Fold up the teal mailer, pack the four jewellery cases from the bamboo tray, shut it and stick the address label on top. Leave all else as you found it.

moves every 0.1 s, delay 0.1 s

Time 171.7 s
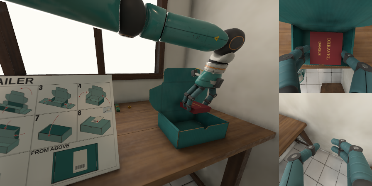C514 R637527262557563553570496428031t500476645i512523647m488523647e601504158 L561539348492596528597501526079t500549646i512453647m488454647e493469323 E546514

L505503505
hold
hold
L500500500
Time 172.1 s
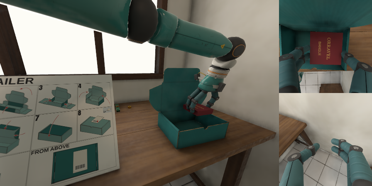C514 R637527262557563553570496429031t500476645i512523647m488523647e602504158 L565542351493596528597500525079t500549646i512453647m488454647e498473319 E546514

hold
L499506502
L498519505
L497529507
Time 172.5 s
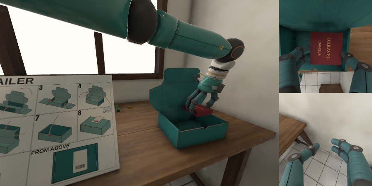C514 R637528262557563553570496429031t500476645i512523647m488523647e601504158 L565544352493596528597500525079t500549646i512453647m488454647e497473319 E546514

L497532508
L498530508
L499529505
L499526503
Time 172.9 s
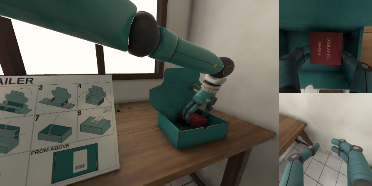C514 R637528262557563553570496429031t500476645i512523647m488523647e601504158 L564557355493596528597500525079t500549646i512453647m488454647e499482318 E546514

L500521502
L500513502t500493500i500506500m500506500
Lt500501500i500500501m500500501
Lt500501500i500498500m500498500
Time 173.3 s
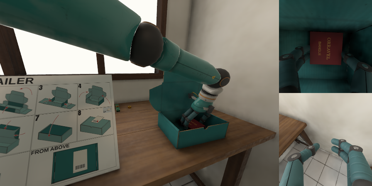C514 R637527262557563553570496429031t500476645i512523647m488523647e601504158 L564565356493596528597500525080t500550645i512453647m488454647e501488315 E546514

Lt500502500i500497500m500497500
Lt500503500i500497500m500497500
Lt500507500i500493500m500493500
Li500493500m500493500
Lt500504500
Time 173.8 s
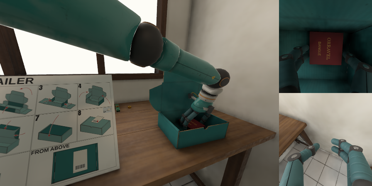C514 R637528262557563553570496429031t500476645i512523647m488523647e601504158 L564565356493596528597500525092t500556646i512447647m488447647e501488315 E546514

Lt500501500
hold
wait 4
L500496500
L500489500
